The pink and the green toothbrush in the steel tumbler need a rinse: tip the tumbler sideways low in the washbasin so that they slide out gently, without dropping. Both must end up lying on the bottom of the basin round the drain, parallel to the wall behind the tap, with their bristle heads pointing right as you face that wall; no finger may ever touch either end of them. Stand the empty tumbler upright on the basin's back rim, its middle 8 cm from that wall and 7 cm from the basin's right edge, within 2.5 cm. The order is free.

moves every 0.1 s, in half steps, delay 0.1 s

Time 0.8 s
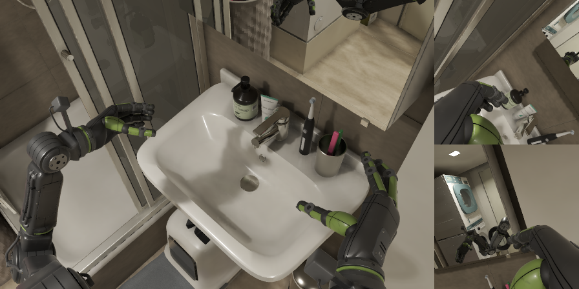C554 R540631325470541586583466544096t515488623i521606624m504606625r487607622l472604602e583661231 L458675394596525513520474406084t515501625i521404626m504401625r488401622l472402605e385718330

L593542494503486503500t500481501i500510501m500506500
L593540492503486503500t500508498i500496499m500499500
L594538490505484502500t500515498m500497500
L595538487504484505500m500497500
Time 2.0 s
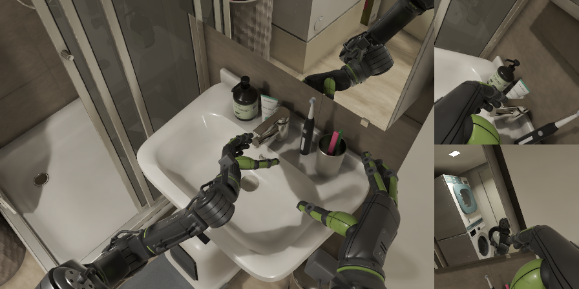C554 R540631325470541586583466544096t515488623i521606624m504606625r487607622l472604602e583661232 L521702391578533553560487421087t515504625i521402625m504402625r488401622l472402605e439730335

L598534484506474508500e612490471
L597534482506472508500e613478468
R497498499 L591532484506472508500e608470468
L581530486506474508500e598460475
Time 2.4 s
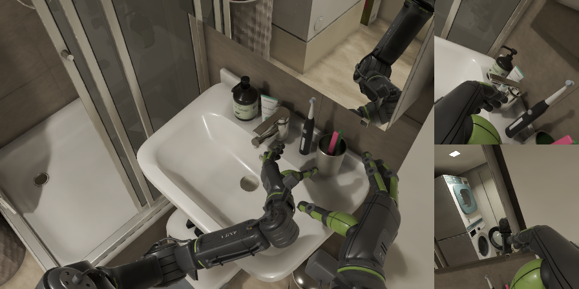C554 R540631325470541586583466544096t515488623i521606624m504606625r487607622l472604602e583661232 L541710388563535570575495434087t515504625i521402625m504402625r488401622l472402605e463726328

L562524488503480507500e575456491
L542516491502486506500e552460504
L520510496502492504500e528474505
hold
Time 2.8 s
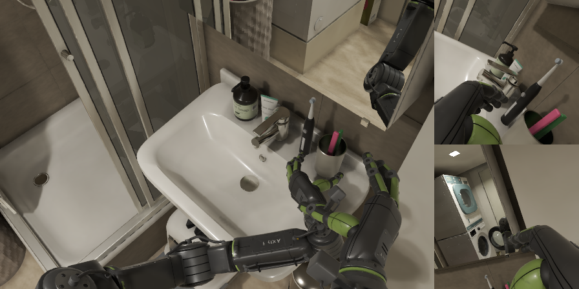C554 R540632325470541586583466544096t515488623i521606624m504606625r487607622l472604602e583661232 L552714386552535578583500444087t515504625i521402625m504402625r488401622l472402605e475718327

hold
hold
hold
L498498501
L499502503
